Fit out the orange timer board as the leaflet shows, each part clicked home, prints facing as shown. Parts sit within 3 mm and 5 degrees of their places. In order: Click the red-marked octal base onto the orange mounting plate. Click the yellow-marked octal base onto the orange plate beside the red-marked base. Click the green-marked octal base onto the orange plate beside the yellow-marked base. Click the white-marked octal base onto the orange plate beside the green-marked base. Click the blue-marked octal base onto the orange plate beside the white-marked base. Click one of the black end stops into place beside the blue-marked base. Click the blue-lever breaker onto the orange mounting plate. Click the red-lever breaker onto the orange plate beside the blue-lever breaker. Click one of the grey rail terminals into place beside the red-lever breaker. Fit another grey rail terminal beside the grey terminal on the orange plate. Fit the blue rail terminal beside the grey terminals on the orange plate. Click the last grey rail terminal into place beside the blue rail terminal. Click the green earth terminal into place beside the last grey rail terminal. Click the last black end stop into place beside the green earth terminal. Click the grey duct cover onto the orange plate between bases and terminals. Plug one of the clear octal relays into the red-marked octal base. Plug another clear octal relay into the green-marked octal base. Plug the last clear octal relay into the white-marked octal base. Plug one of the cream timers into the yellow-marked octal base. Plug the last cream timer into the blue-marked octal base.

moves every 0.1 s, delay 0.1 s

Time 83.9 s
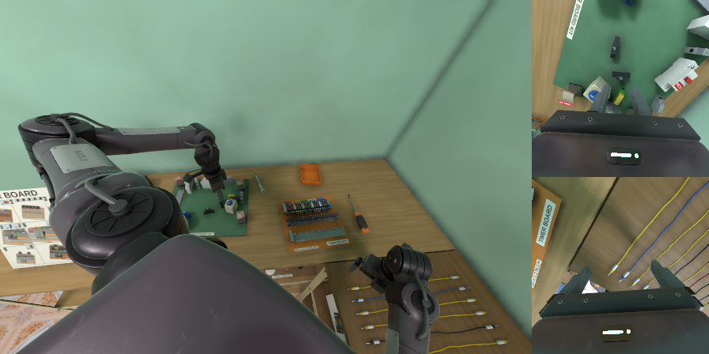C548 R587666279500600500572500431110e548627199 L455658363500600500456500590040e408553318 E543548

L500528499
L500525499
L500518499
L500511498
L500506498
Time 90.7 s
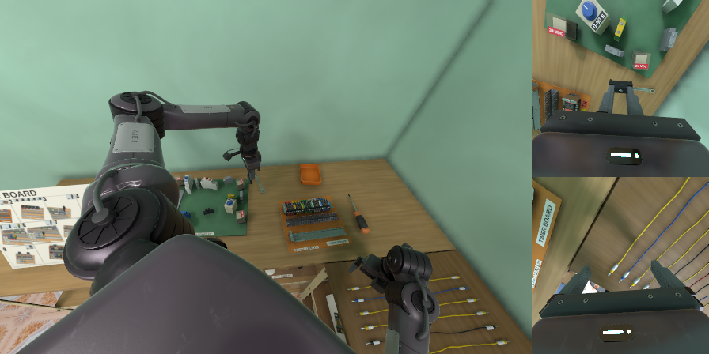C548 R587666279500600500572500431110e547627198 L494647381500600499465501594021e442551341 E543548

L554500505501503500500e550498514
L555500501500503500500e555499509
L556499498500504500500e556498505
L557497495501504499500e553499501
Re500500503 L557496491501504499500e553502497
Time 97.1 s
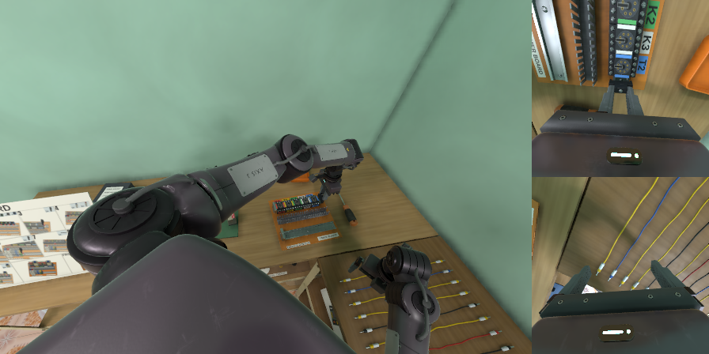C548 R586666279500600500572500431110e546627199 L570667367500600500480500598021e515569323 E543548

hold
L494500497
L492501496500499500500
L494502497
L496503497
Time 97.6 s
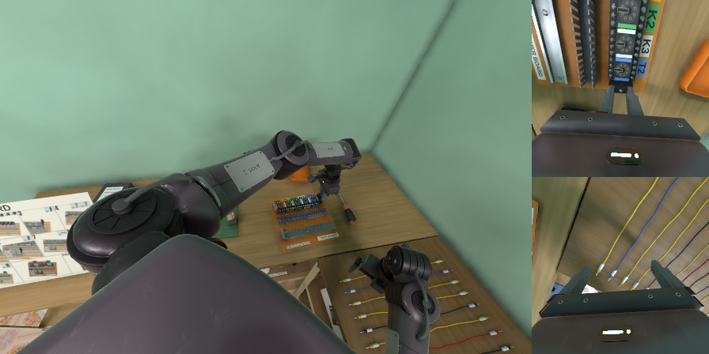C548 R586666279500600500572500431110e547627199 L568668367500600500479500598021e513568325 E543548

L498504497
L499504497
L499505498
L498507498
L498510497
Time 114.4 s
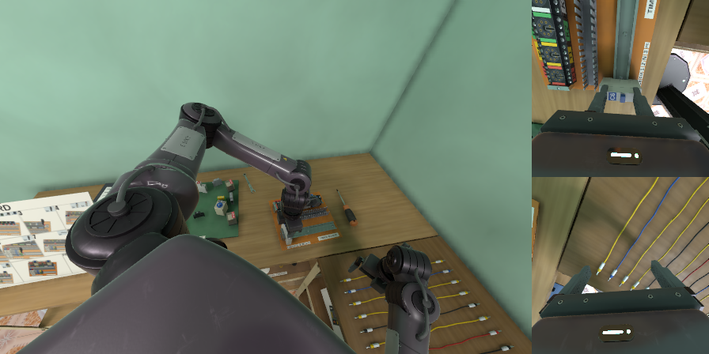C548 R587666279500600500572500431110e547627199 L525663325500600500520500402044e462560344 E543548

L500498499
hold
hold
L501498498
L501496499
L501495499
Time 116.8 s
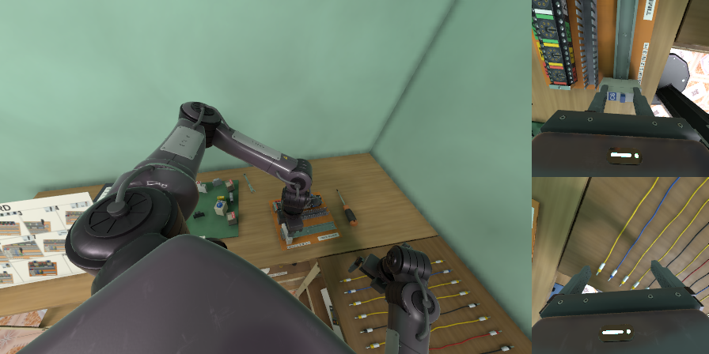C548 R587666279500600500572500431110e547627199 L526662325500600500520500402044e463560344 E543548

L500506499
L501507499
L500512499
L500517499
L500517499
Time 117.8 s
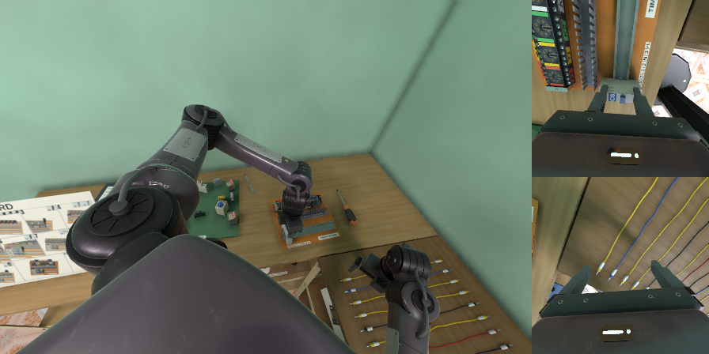C548 R588666280500600500572500431110e548627201 L526665326500600500520500402044e465562346 E543548

L500505499
L500496499
L500494499
hold
hold
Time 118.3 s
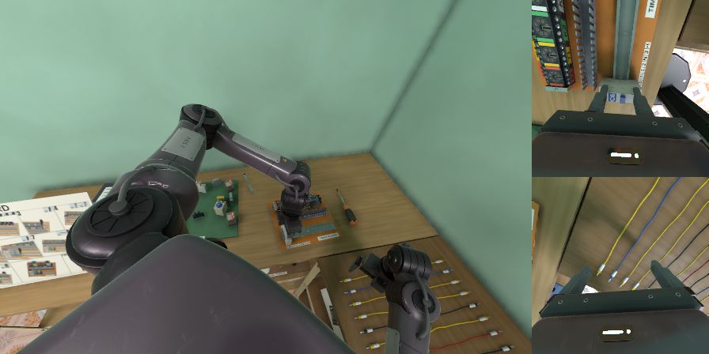C548 R587666279500600500572500431110e547627199 L525664324500600500520500402044e462561344 E543548

hold
hold
L501495499500500500514
hold
hold
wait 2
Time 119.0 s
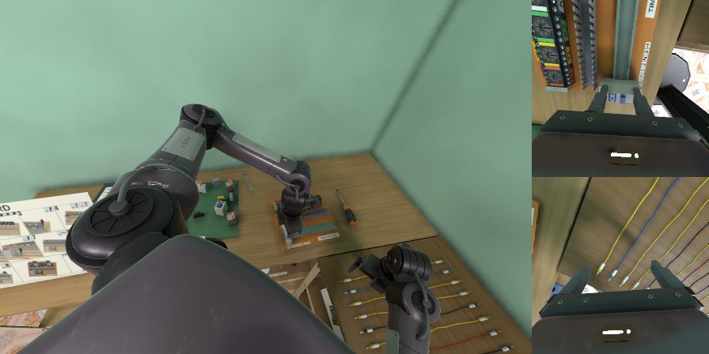C548 R587666279500600500572500431110e547627199 L525664325500600500520500402050e462561344 E543548

hold
L499499498
L500489499e501492501
L499478501500499500500
L486474508500494500500
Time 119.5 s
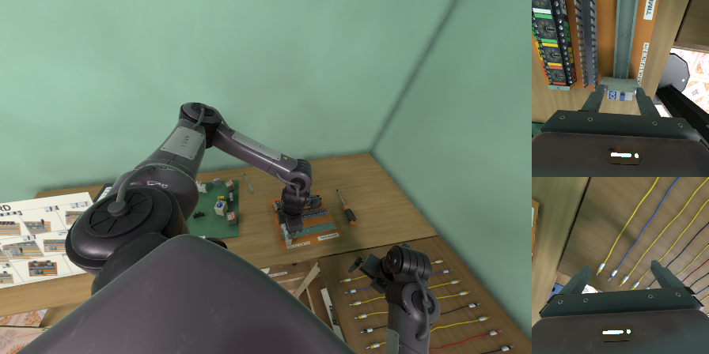C548 R587666279500600500572500431110e547627199 L525658325500600500521500402058e461558344 E543548

L472476515500488500500
L461485520500485501500
L456495522500485501500
L455500523500485500500
L455500523500485500500
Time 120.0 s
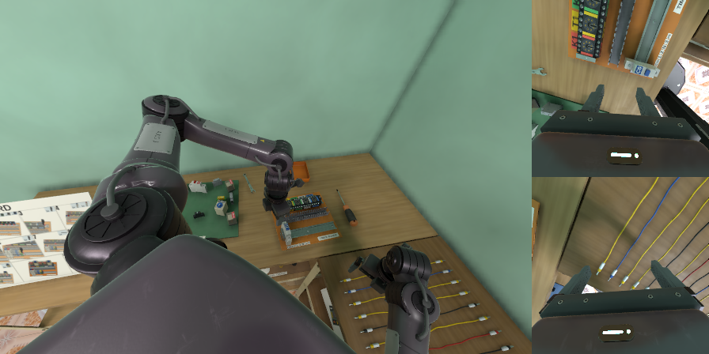C548 R587666279500600500572500431110e547627199 L506652337500600500545500411058e438555339 E543548

L454499523500484501500
L455499523501484501500
L455499523501485500500
L455499523500485500500
L455500522500485500500
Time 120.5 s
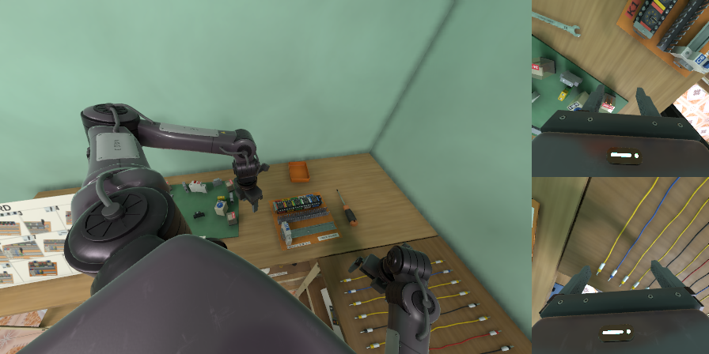C548 R587666279500600500572500431110e547627199 L481652350500600500570500428058e417554327 E543548

L455500522500485500500
L455499523500484501500
L455499523501484501500e487501484
L455499523501485500500e489502485
L455499523500485500500e492502488
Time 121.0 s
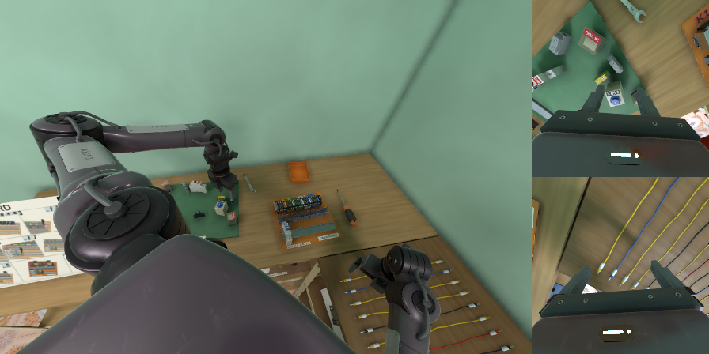C548 R587666279500600500572500431110e547627199 L456651364500600500588500452058e407553317 E543548

L455499523500484500500e495501493
L455499522500485500500e497501496
L455499522501485501500
L457498522501485501500
L464498518500487500500
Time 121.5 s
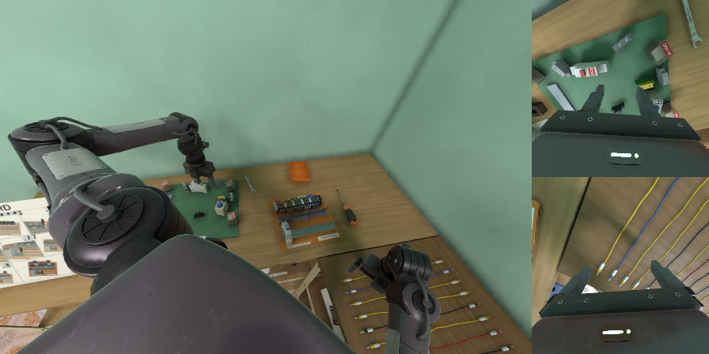C548 R587666279500600500572500431110e548627199 L432652377500600500598500479058e405554314 E543548

L472499514500491500500
L483499509501494501500
L491499504501496501500
L496498501
L498499499
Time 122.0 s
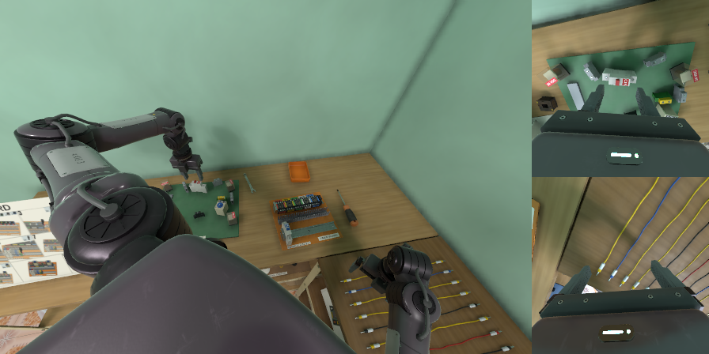C548 R587666279500600500572500431110e548627199 L423651382500600500600500490058e407553316 E543548

hold
hold
hold
L500508499
L500518499500501500500
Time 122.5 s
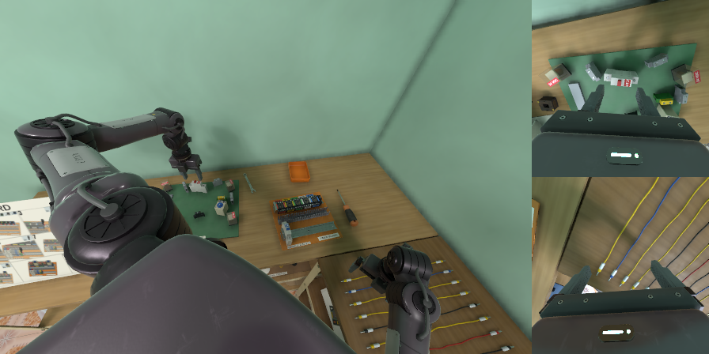C548 R587666279500600500572500431110e548627199 L423655382500600500599500490058e407553316 E543548

L500522499
L500521499
L501515499
L500508498501501500500
L500503498
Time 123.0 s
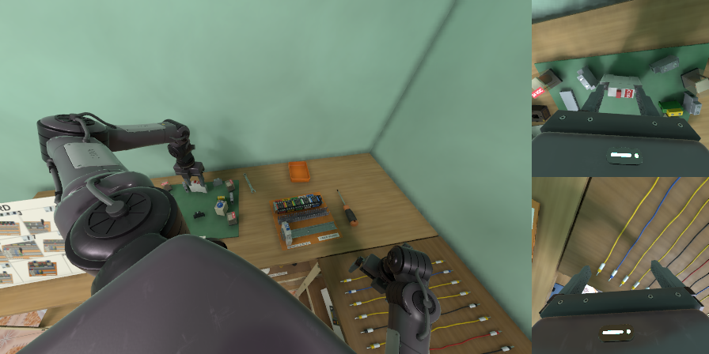C548 R587666279500600500572500431110e547627199 L423663382500600500599500488058e410554320 E543548

hold
hold
L500499499
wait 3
L500498498500500500460
L500499498500500500460
L500499499500500500460
hold
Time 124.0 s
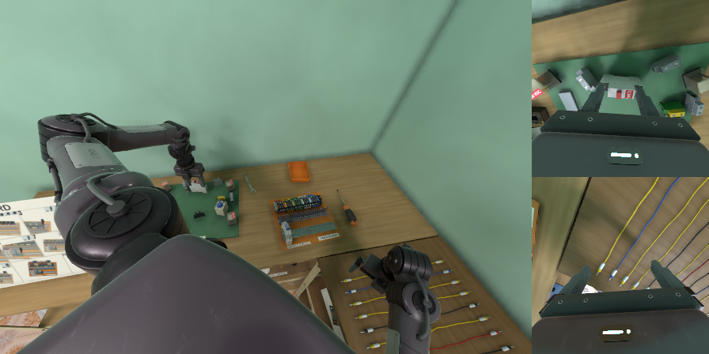C548 R587666279500600500572500431110e548627199 L423664382500600500599500488050e410554320 E543548

L500499499500500500460
L500499498500500500490
L500499498500500500490
L500499498500500500490
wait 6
L500486499
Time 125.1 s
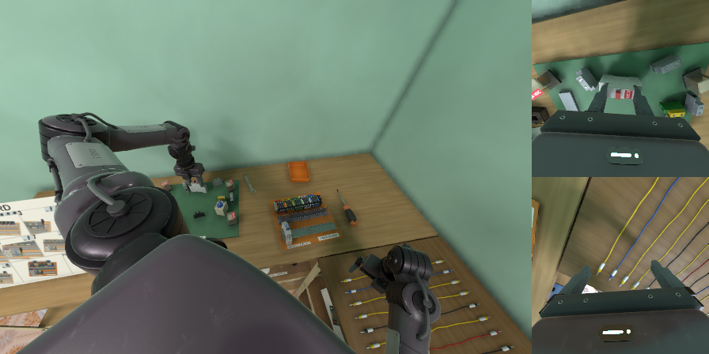C548 R587666279500600500572500431110e547627199 L422663382500600500599500488044e410554320 E543548

L500473499
L501460498
L504452496500498500500e491502488
L516457491500491500500e492501489
L530469484500484500500e495496493
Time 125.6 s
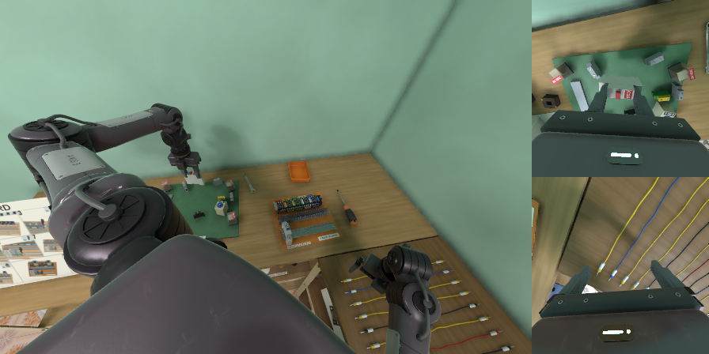C548 R588666279500600500572500431110e548627199 L427642380500600501600500498044e405554313 E543548

Re501498501 L540484479500479500500e499491499
Re501501501 L545494477500478500500e502491503
L547499475499478500500e504495506
L547499475500477499500
L546499475500477499500
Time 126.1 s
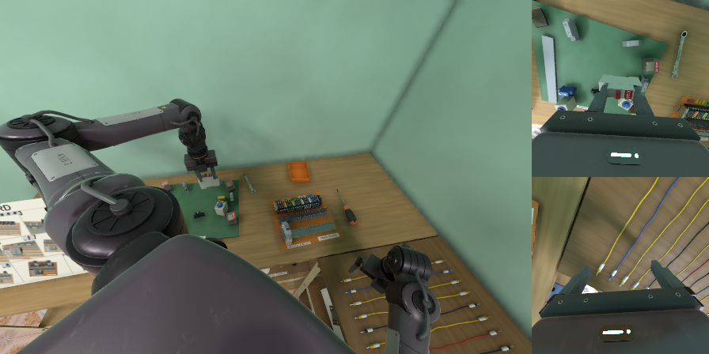C548 R587666279500600500572500431110e547627199 L449640369500600500594500535044e405551314 E543548

L546499475500477499500
L547499475500477500500
L546499476500477500500
L546498476500477500500
L547499475499477500500
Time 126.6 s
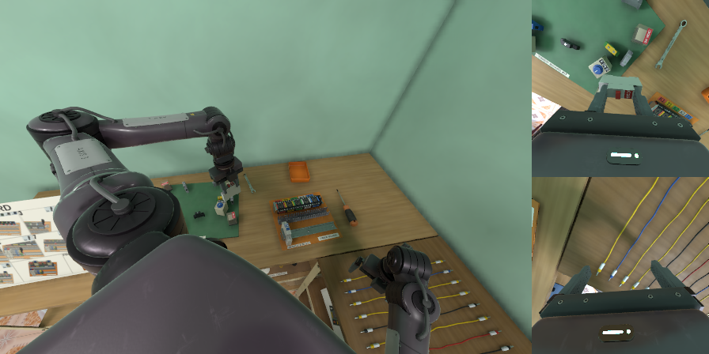C548 R587666279500600500572500431110e547627199 L477640354500600500567500574044e412552322 E543548

L547499474500478500500
L546499475500478500500
L546499475500477499500
L546499475500477499500e537503524
L546498475500477500500e543497524
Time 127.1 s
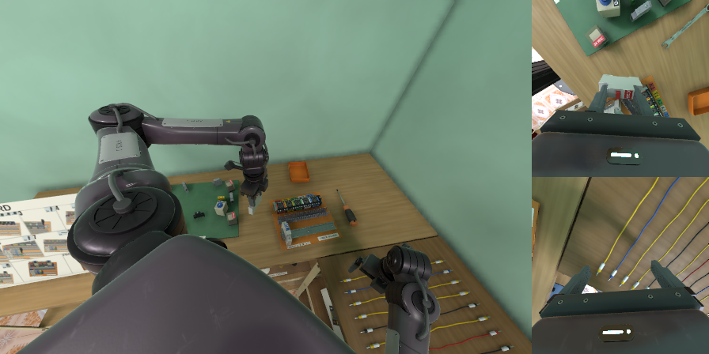C548 R587666279500600500572500431110e547627199 L502640341500600500531500595044e429555335 E543548

L546498476500477500500e548491523
Re501500502 L546499475500477500500e551487519
L546499475500477500500e554484514
L545500475500477499500e557481509
L541504478500479499500e551485505
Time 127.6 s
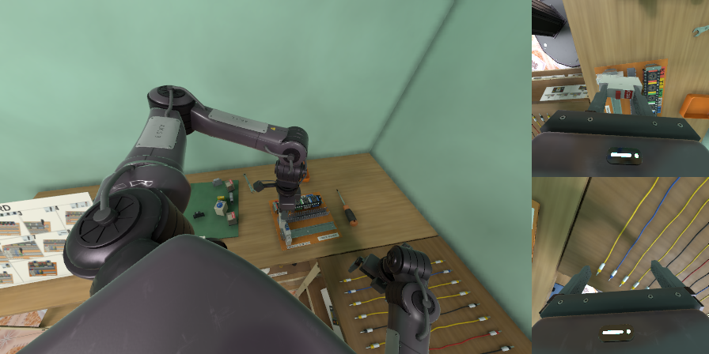C548 R587666279500600500572500431110e547627199 L527640328500600500488500599044e457548344 E543548

L525522486500487500500
L508540494500495500500
L499541499
L498531500
L499519499
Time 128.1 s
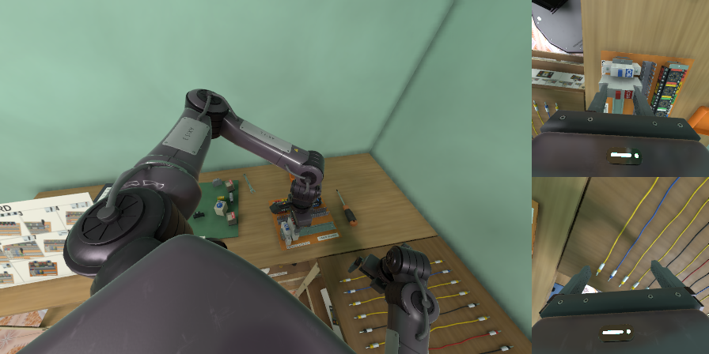C548 R587667279500600500572500431110e547627198 L531659326500600500480500598044e469554344 E543548

L499510499
L499504499
hold
L500499499
hold
hold
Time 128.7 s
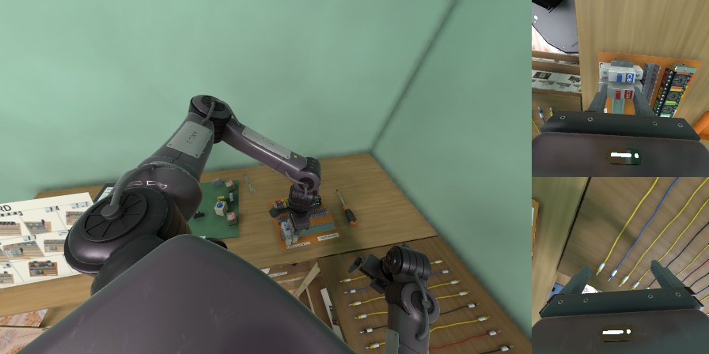C548 R587667279500600500572500431110e547627199 L531661326500600500480500598044e469556345 E543548

L497500498
L495501498
L496503499
L499504499
L500504499
L500504499
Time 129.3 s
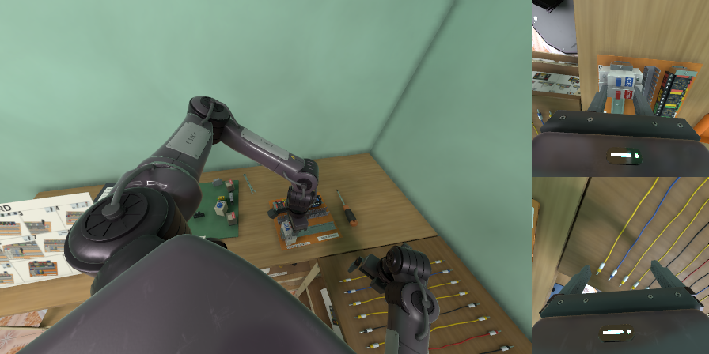C548 R587667279500600500572500431110e547627199 L530663326500600500480500598044e469557345 E543548

L500506498
L499508498
L500510499
L499515499
L500515499
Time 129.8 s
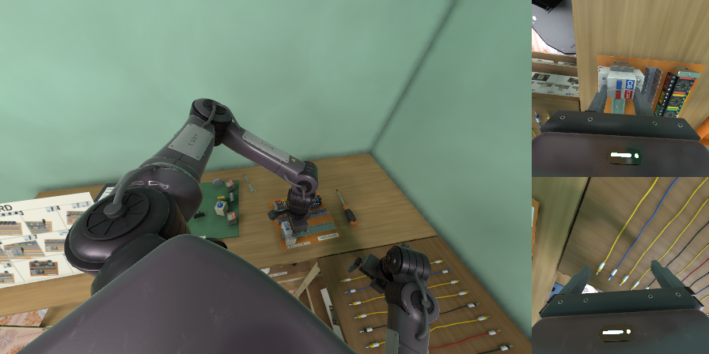C548 R587667279500600500572500431110e548627200 L531665327500600500480500598044e470559346 E543548

hold
L499515499
L499513499
L499506499
L499498499
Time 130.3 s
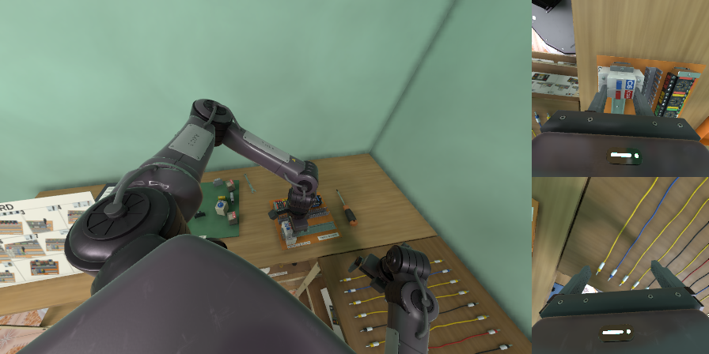C548 R587667280500600500572500431110e548627200 L530664327500600500480500598044e470558345 E543548

L499496499
hold
L500495499
hold
L500496499500500500511
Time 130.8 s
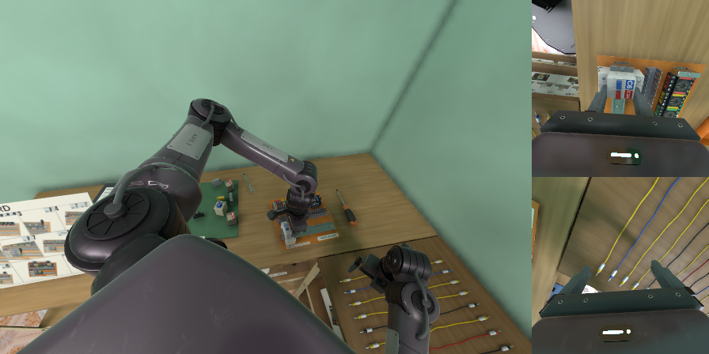C548 R587666279500600500572500431110e547627199 L529664325500600500480500598044e468558344 E543548

hold
hold
hold
hold
L499498498
L500498498
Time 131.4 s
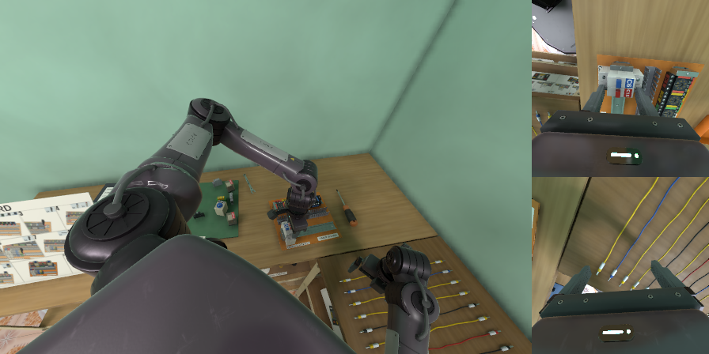C548 R587667279500600500572500431110e547627199 L530663326500600500480500598055e468558345 E543548

L501488499
L499477502
L485475511
L470479520
L459488525
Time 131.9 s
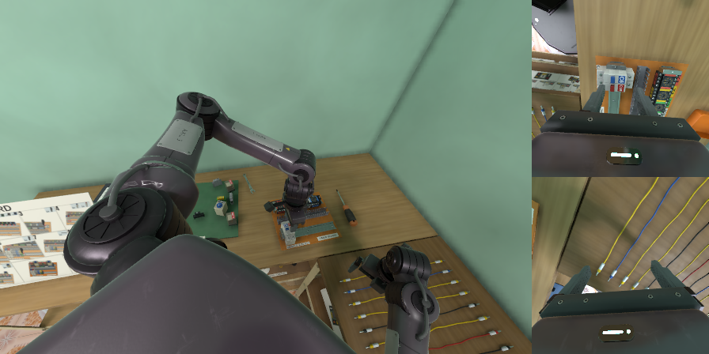C548 R586667279500600500572500431110e546627199 L523653331500600500480500598055e458553345 E543548

L455496527500501500500e455495492
L454500528e456497488
L456500528500501500500e459499486
L456499527
L455499527
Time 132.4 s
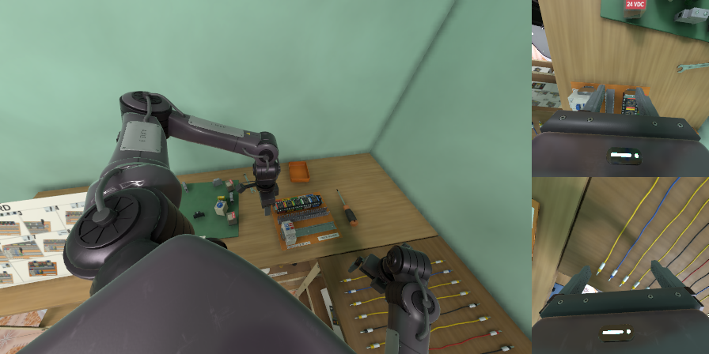C548 R587666279500600500572500431110e547627199 L497652348500600500482500598055e433552337 E543548

L455500528
L455499528500501501500
L455499528
L457499526
L464500521501501500500
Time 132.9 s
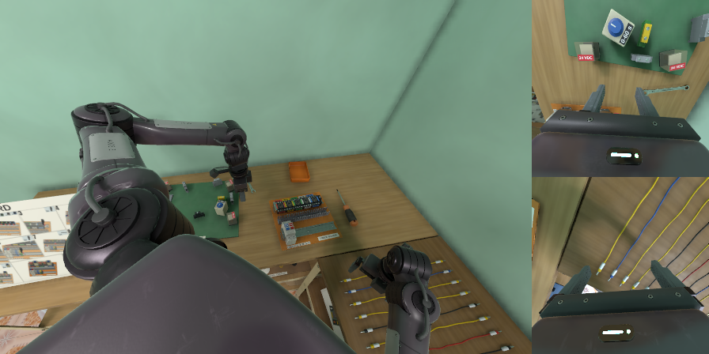C548 R587666279500600500572500431110e547627199 L475652363500600499482501598055e418553328 E543548

L473501516
L483503510
L492503504
L497502501
L499501499
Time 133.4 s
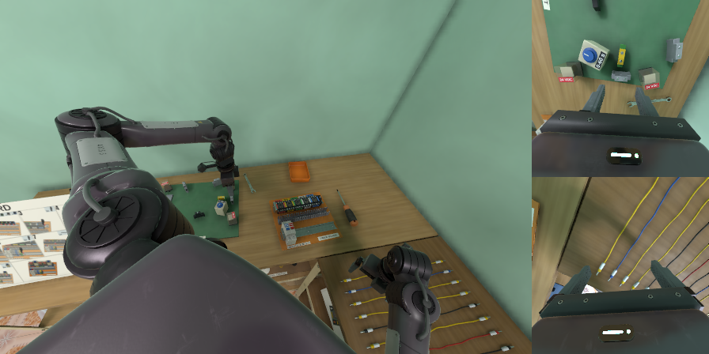C548 R587666279500600500572500431110e547627199 L466654369500600500483500599055e415554325 E543548

hold
hold
hold
L501510499500500500488
L500521499
L500525499
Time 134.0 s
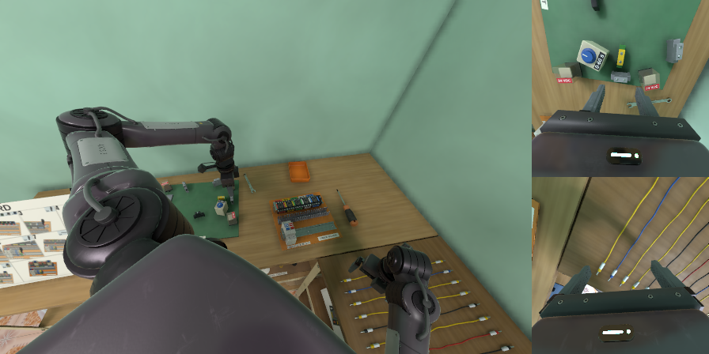C548 R587666279500600500572500431110e547627199 L466658369500600500483500599055e417554327 E543548

L500524498
L500517498
L500509498
L500503499
L500501499
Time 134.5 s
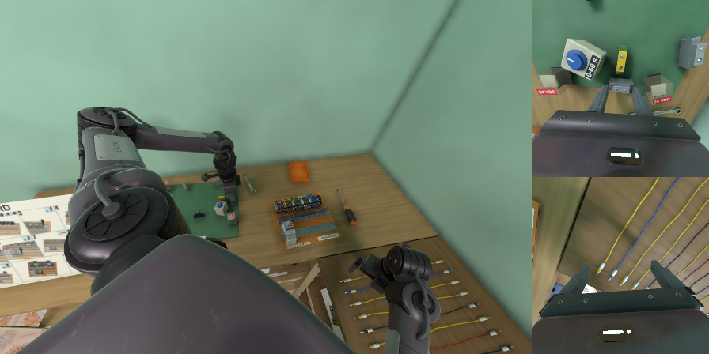C548 R587666279500600500572500431110e547627199 L466667368500600500483500599043e420555329 E543548

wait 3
L500499499500500500460
L500499498500500500460
L500499498500500500460
hold
hold
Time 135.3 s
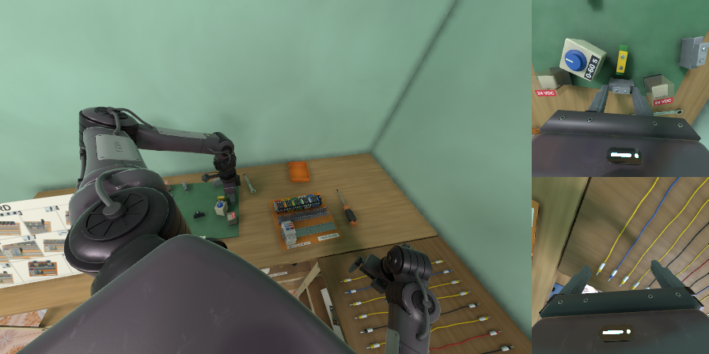C548 R587666279500600500572500431110e547627199 L467668368500600500483500599035e420555329 E543548

L500499499500500500470
hold
hold
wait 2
L500486499
L500472498
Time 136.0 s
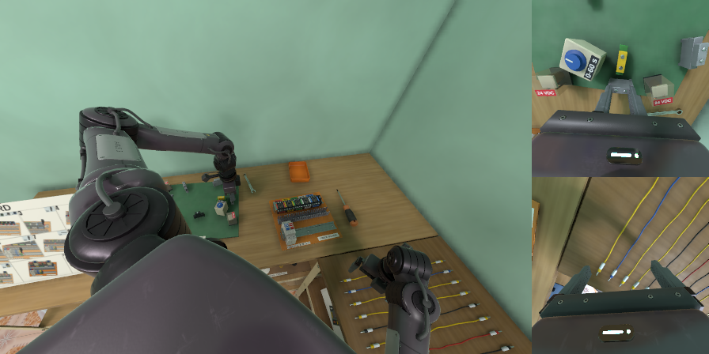C548 R587666279500600500572500431110e547627199 L466666368500600500483500599029e419555328 E543548

L502458497
L506451495
L518455488
L531465481500499500500
L541480476
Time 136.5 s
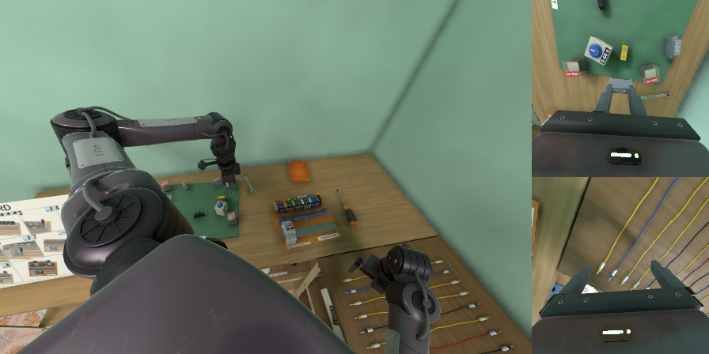C548 R587666279500600500572500431110e548627199 L474644364500600501483500598029e415553325 E543548

L546492473
L547497471
Re501500502 L546499471500499500500e533494522
L546499471
L547498472
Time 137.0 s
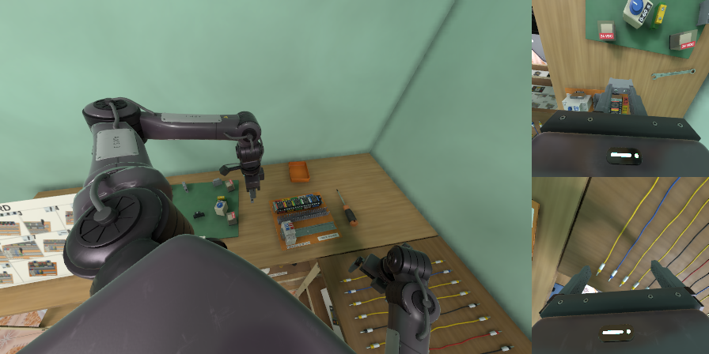C548 R587666279500600500572500431110e547627199 L499642349500600501481499598029e431551336 E543548

L547499471
L547499471499499500500
L547499471e551492514
L546500472e553488510
L545503473e552495506
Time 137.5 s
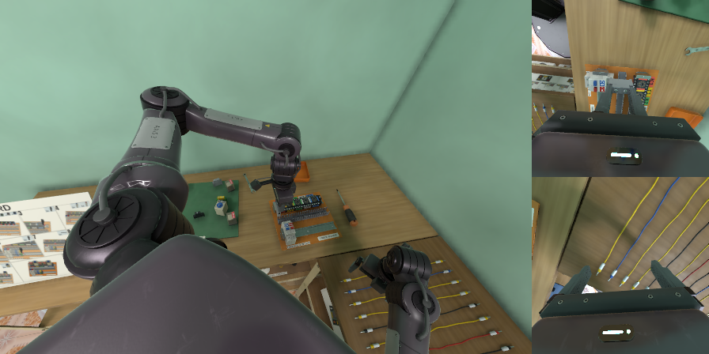C548 R587666279500600500572500431110e547627199 L524642334499600500481500598029e457548344 E543548

L541510474500499499500e548505502
L525528483e534514500
L508543494
L500542499
L498532500
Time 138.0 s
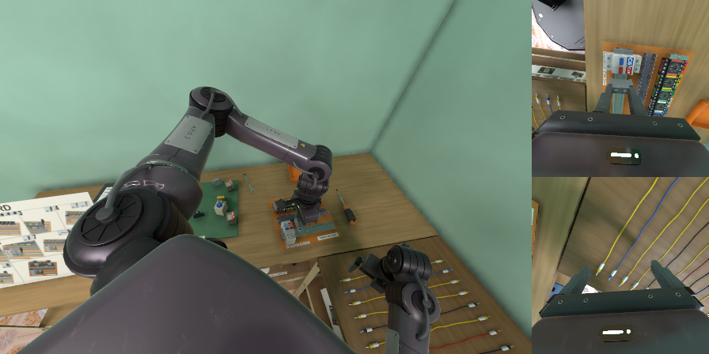C548 R587666279500600500572500431110e547627199 L536658327500600499480501598029e472555344 E543548

L499520500
L499511499501500500500
L500504499
L500501499
hold
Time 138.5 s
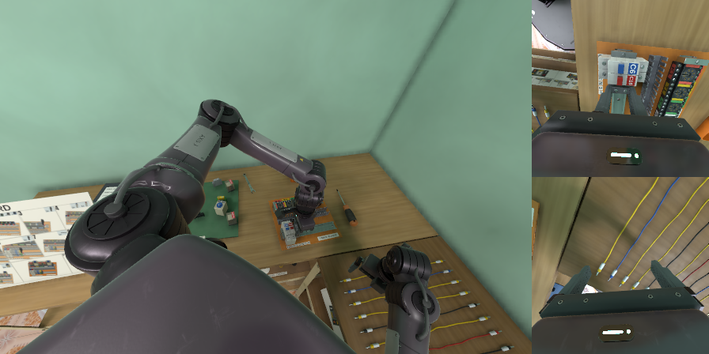C548 R587666279500600500572500431110e547627199 L536664327500600500480500598029e474559344 E543548

hold
hold
L497500498
L495501498
L496503498
L498504499
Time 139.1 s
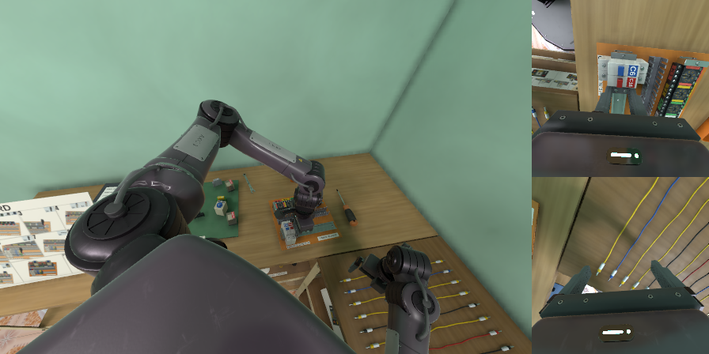C548 R587666279500600500572500431110e547627199 L535665327500600500480500598029e473559344 E543548

L499505499
L500505499
L500506499
L501507499
L501511499
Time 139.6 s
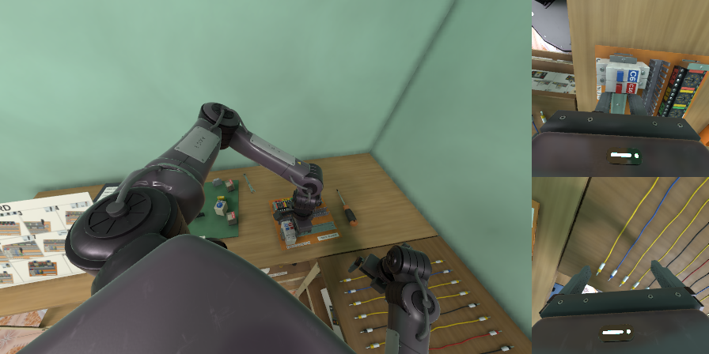C548 R587666279500600500572500431110e547627199 L534668327500600500480500598029e474561344 E543548

L500515499
L500515499
hold
hold
L500514499
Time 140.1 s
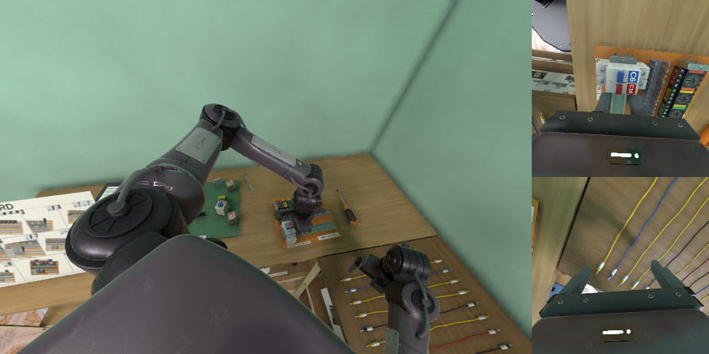C548 R587666280500600500572500431110e548627201 L535668328500600500480500598029e475561345 E543548

L500506499
L500498499
L500496499
hold
hold
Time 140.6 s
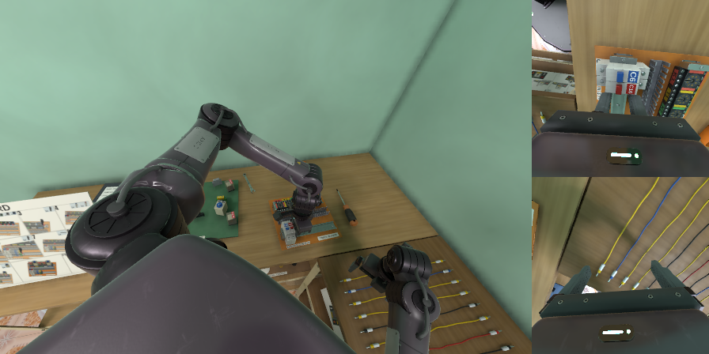C548 R587666279500600500572500431110e547627199 L534668326500600500480500598029e472561344 E543548

hold
L501496499500501500514
hold
hold
hold
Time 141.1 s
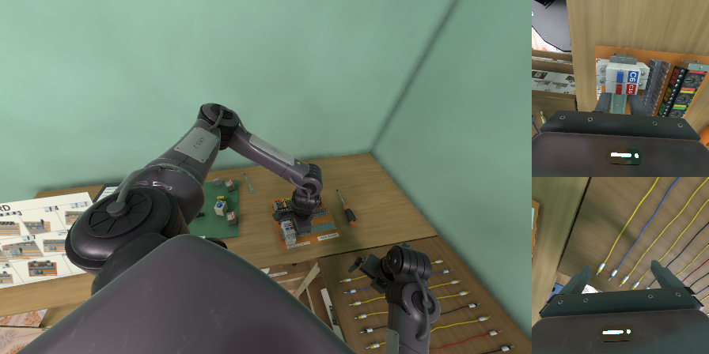C548 R587666279500600500572500431110e547627199 L534667327500600500480500598043e473560344 E543548

hold
hold
L500498499
L501488499
L501475500
L496464503500502500500
